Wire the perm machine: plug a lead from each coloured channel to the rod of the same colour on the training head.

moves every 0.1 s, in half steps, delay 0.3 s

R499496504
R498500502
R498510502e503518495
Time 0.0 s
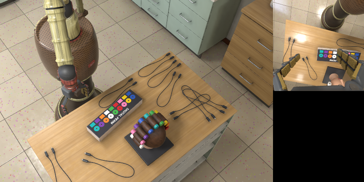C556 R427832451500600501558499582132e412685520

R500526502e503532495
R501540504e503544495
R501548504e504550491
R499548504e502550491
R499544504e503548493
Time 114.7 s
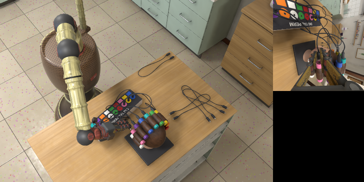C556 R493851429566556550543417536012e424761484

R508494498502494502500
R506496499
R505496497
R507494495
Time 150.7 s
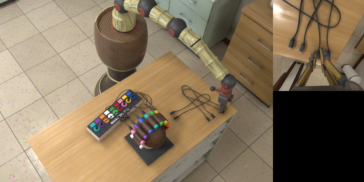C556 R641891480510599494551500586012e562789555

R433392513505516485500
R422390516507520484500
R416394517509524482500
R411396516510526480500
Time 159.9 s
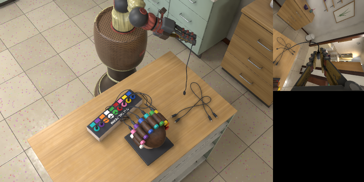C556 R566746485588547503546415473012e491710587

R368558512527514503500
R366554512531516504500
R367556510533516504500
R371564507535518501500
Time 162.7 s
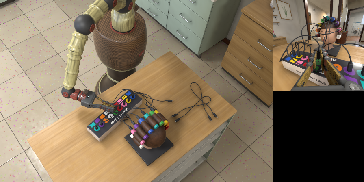C556 R472871469594513469469500405012e436776543

hold
R501496504
hold
hold
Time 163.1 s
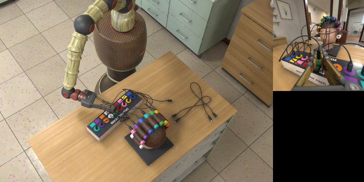C556 R472871469594513469469500405012e436776543

hold
R503500504
R505504505
R505506505
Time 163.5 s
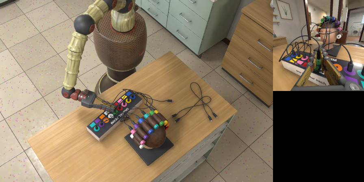C556 R472871469594513469469501405012e436776543

R503506505
R501508504
R501510504
R498510502
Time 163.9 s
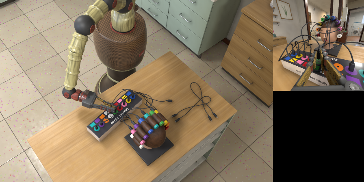C556 R473873469594513469469500405012e437777543

R499512504
R501512504
R501514504
R501512504
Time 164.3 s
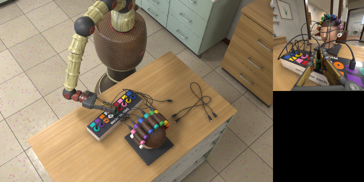C556 R473875469594512469469500405012e436779542

hold
R501506504
R501500504
R501498504
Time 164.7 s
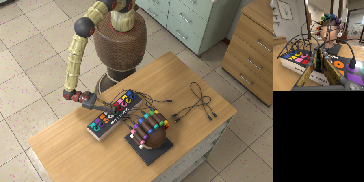C556 R473876469595511469469500405012e436781542

hold
hold
hold
hold
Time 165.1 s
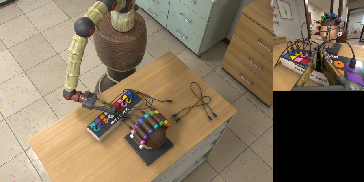C556 R473876469594512469469500405012e436780542

hold
R499496504
R499494504500500500510
R499494504500500500506
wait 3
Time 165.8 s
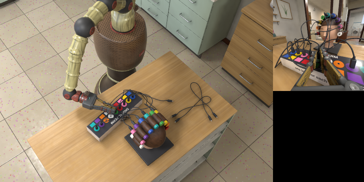C556 R473876469594512469469500405012e436780542

hold
R500496502
R502494500499500494500
R502490502498500490482
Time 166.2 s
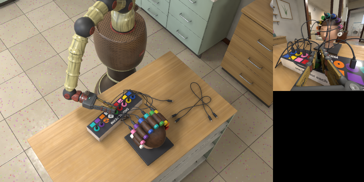C556 R473876470594512469469500405018e436779542

R502492502
hold
hold
hold
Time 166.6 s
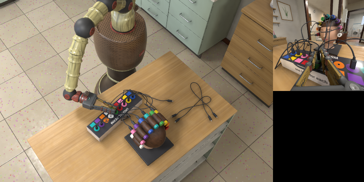C556 R473875469595510469469500405017e436781542

hold
hold
hold
R501498504
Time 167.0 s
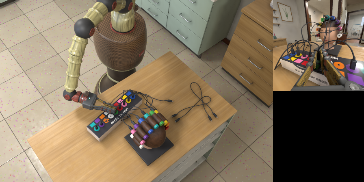C556 R474875469595508469469501405012e436781541

R501500504
R501502504
R501504504
R501506504
hold
R503500504
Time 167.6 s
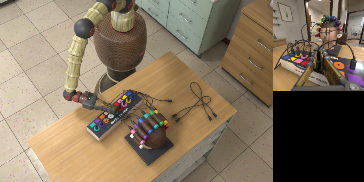C556 R473875469595508469469500405012e436782541

R503496504
R503494504500500500500
hold
hold
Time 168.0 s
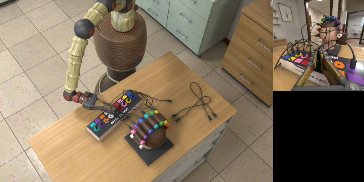C556 R473875469595507469469500405012e436782541

R501496504
R501496504500500500510
R501496504500500500509
hold
hold
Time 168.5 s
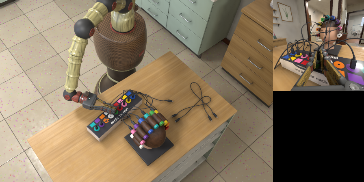C556 R473875469595508469469500405012e436782541

hold
hold
hold
hold
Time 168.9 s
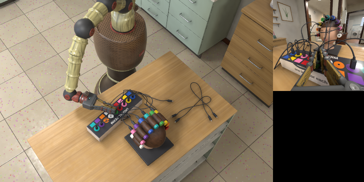C556 R474875469595508469469500405013e436782541

R495494503
R470476514496500503500
R442452528491498508500
R436418545477496519500
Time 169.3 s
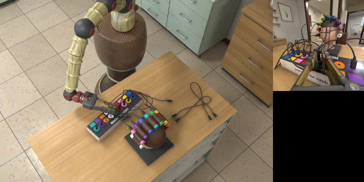C556 R474875469595508469469500405021e436782541

R450394557463492532500
R470380563455488542500
R486380562450484547500
R512390561446480547500
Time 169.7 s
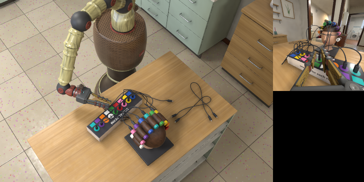C556 R464865475594513469471488405021e432773547

R536400560445476550500
R569422558445470552500
R592440551443464554500
R607462544445458554500e597418566
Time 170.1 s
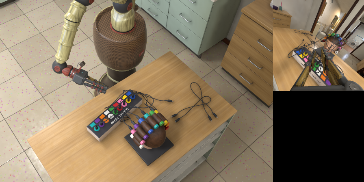C556 R462844486591530470486453413021e439745564

R610474539448456555500
R609484534449452553500
R611492533451448552500
R610496529453442552500
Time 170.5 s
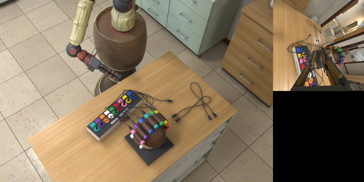C556 R481832497580554474532424443021e458724581

R609498527457440551503
R609506523461436549503
R610512521465434548503
R609520517470432545503
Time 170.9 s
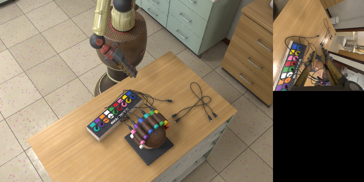C556 R501831502567571479569430483021e475714594

R611528513474432542500
R605542506478430541500
R602556498481430538500
R591572488487430535500
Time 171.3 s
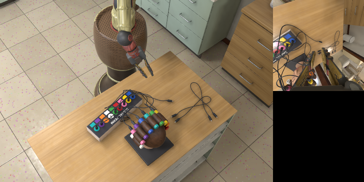C556 R524834506547587486585459534024e486712600

R580588480491430535500
R568600474494434532500
R560608472495438527500
R547616479498444523500
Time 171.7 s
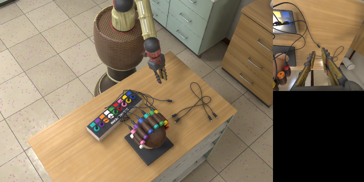C556 R546849504524597494559491580024e499716589

R534616485500452520500
R515596495500468512500
R504564499499486504500
R495528503
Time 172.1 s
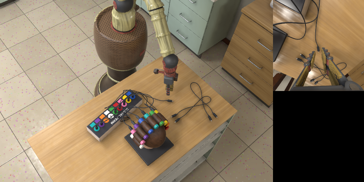C556 R558872498506600499520500598024e515731571

R495508505
hold
R500496502500500500500
hold
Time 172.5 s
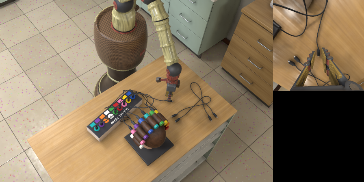C556 R559884498502600500510500600024e522740564

hold
R498516502500504500500
R498532500500508500500
R500536500
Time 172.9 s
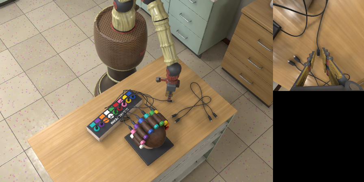C556 R559884498502600500510500600024e522740564

R502522500500502500476
R500512502
R499506504
hold
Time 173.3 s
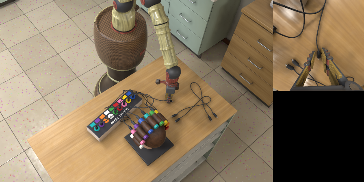C556 R560890497502600500513500599024e523744561

hold
hold
hold
hold
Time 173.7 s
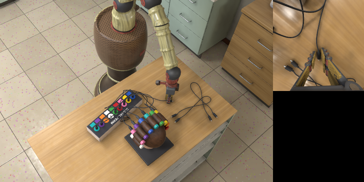C556 R560891497502600500513500599016e524745561

hold
R499468504500502500500
R501432504
R507388505498508498500
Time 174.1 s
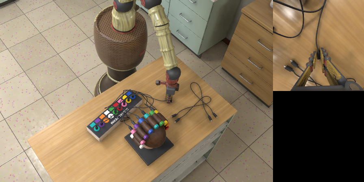C556 R560892497502600500513500599013e524745561

R514366509500512500500
R520352510502516500500
R525352511502518502500
R526352509502520502500
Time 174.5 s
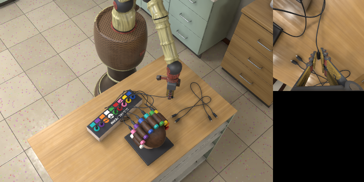C556 R560877498502600499517501598013e521738565

R524352509502522502500
R517350503500524502500
R503350495498524502500
R482356479497524505500
